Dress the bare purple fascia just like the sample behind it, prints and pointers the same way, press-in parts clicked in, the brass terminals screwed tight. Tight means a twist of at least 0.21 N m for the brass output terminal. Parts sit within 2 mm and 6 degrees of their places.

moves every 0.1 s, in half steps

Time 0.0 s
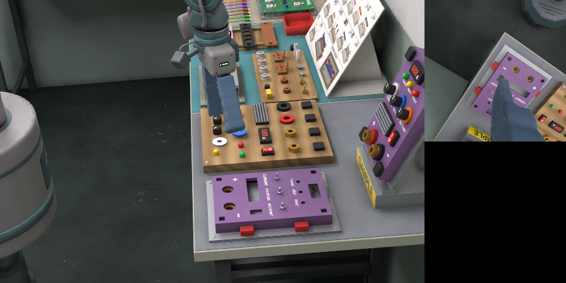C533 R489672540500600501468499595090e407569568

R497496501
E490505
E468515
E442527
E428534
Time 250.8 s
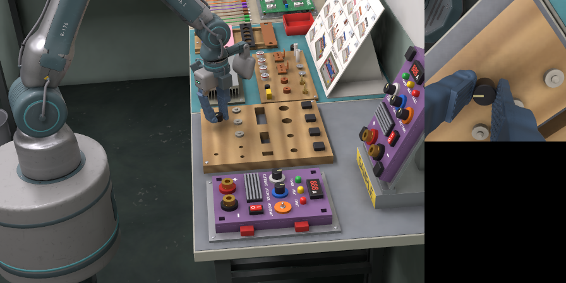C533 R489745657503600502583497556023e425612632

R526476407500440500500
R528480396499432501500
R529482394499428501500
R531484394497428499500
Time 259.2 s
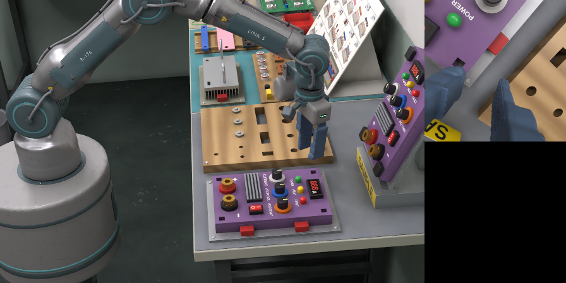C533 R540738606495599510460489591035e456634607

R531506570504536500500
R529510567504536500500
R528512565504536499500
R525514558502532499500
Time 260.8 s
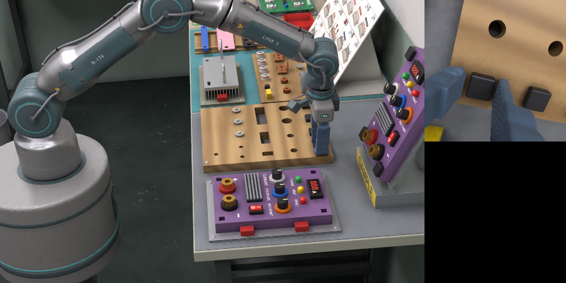C533 R550749625499599514496486599035e464644616

R498508498
hold
hold
hold
R498502500502500500483
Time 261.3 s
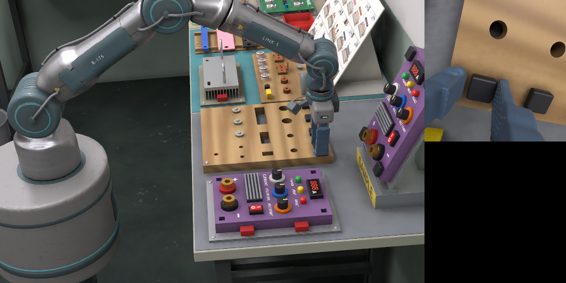C533 R550749625499599514496486599034e464644616

hold
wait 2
R498500502
hold
hold
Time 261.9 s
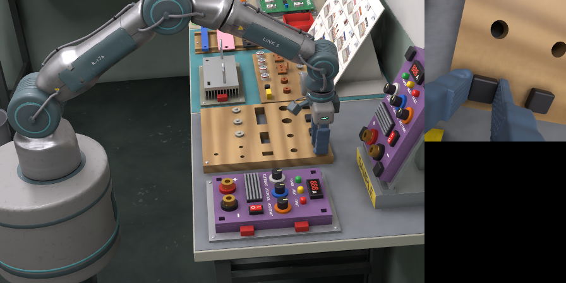C533 R550750625499599515496485599027e465644616

R498490502
R496478500
R494460488
R489450470
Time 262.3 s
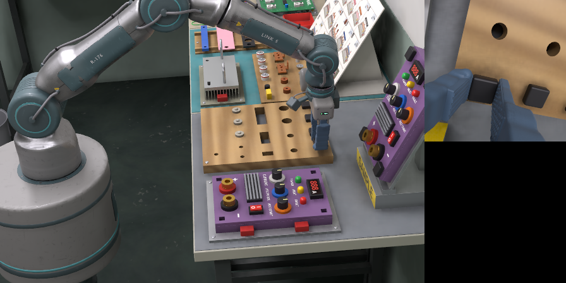C533 R549745623499599515496485599027e463642615

R484454441
R477464421
R473478409500502500500
R473490409
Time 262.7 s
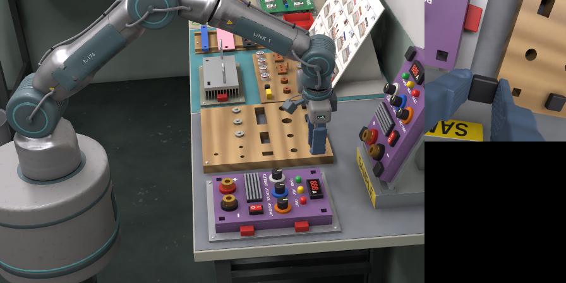C533 R546739609500599515496485599027e459637608

R478504421
R484514440
R489520466
R494518486
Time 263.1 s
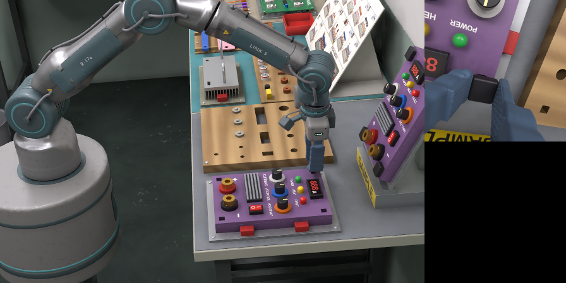C533 R543742596500599515497485599027e458637602

R496510500
hold
hold
hold
R498500500
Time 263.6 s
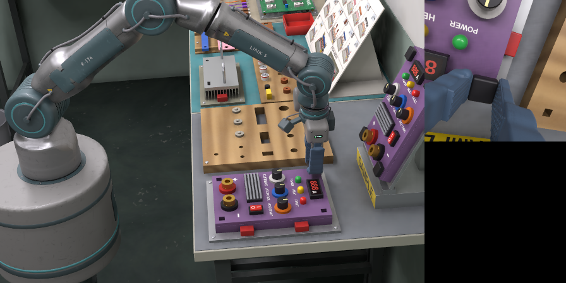C533 R542743596500599515497485599027e458638602

R498504500500500502500
R498508500
R498510500
R498506502
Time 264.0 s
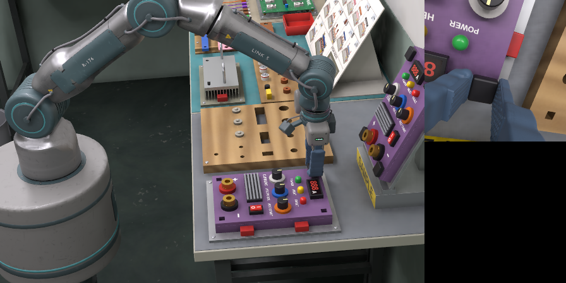C533 R543745595499599515497485599027e459639601

hold
hold
R498498500
hold
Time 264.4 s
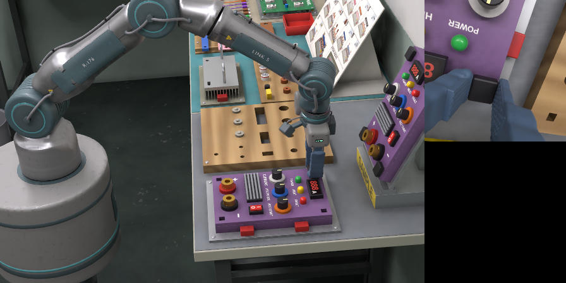C533 R543746595499599515497485599027e460639601

hold
hold
R498494500
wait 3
R498502500
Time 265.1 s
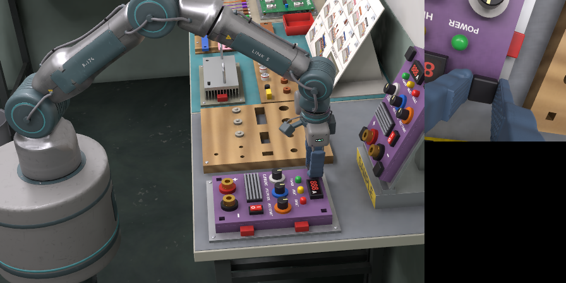C533 R543745595499599515497485599027e459639601

R498506500
R498514500
R498518500
hold
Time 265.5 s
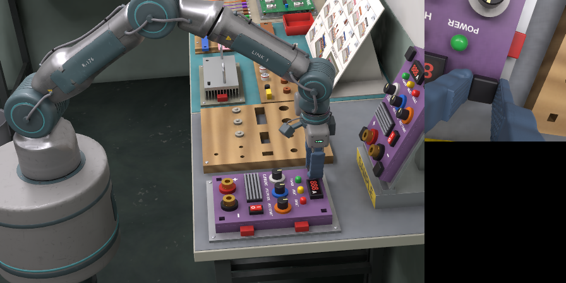C533 R543746595499599515497485599027e460640601

hold
R498518500
R498518500500500500500
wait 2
R498502500
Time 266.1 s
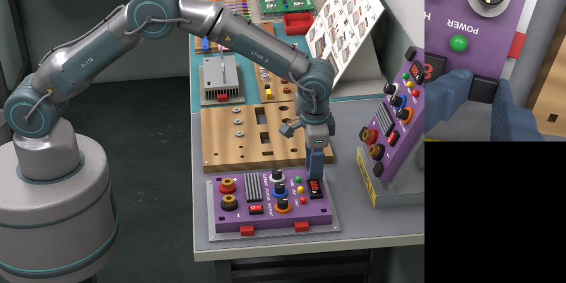C533 R543746595499599515497485599027e460640601

R498490500
R498488500
hold
R498490500
R498492500
hold
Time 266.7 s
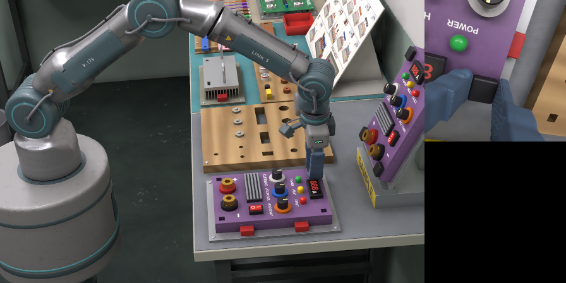C533 R543746595499599515497485599027e459639601

hold
R498494500
R498496500500500500510
R498496500500500500505
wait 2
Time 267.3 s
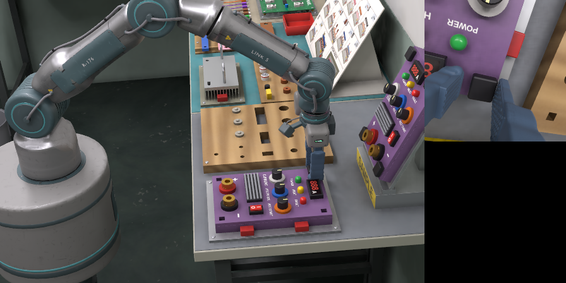C533 R543746596499599515497485599037e459639601

hold
hold
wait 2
R496490502
R498478506
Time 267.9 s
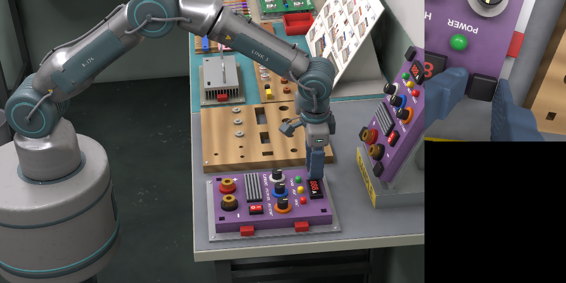C533 R543745596499599515497485599032e459639601

R499466524
R503464550500500500503
R508470578
R512478596
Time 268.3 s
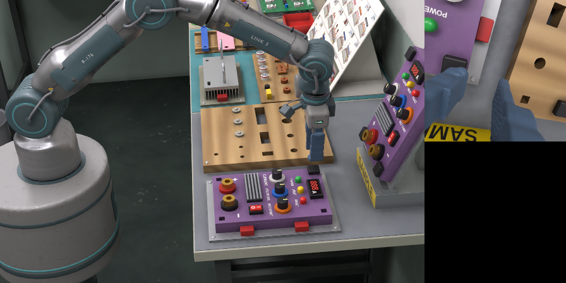C533 R544739607499599515497485599035e458637606

R512490608
R511496610500498500500
R513504610
R513508604
